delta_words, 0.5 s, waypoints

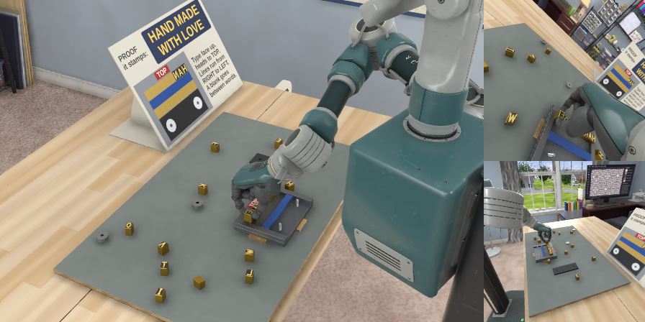R 12 820 972, -4 100 5, -88 -6 47, 6, tips 15 32 124, 15 61 125, 7 44 65, -10 41 58, -22 41 52. Camera 885, 0 58 82, 100 0 0

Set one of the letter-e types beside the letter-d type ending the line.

R right 3 down 3 away 6 tipaway 0 close 6t501507498i501494498m500500500r500500500l500500500
